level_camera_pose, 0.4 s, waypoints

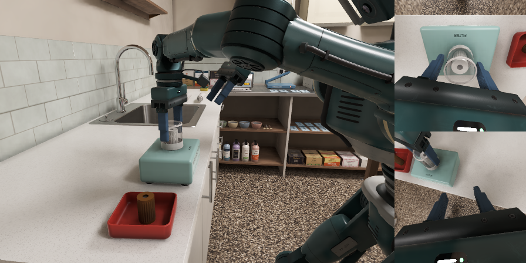R 53 125 765, -58 79 -19, -32 0 95, 56. L -68 190 627, 0 100 0, -35 0 -94, 68. Camera 302, 0 29 96, 100 1 0
R513531441442579481468500595056 L483548407500600500465500406068

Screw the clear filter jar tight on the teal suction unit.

L483548407500600500465500406028
